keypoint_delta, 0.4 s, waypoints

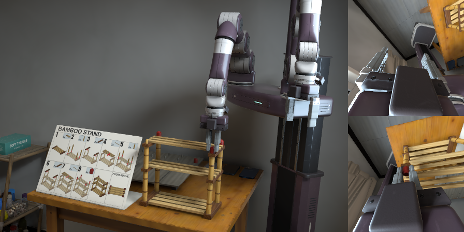R 163 415 1535, 1 100 1, -93 0 36, 20. L 432 269 1394, 0 100 -1, -45 1 89, 94. Base. Camera 695, 1 19 98, 100 -5 0

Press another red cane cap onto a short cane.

R500511500483500509519500495 L501500500 B500500500
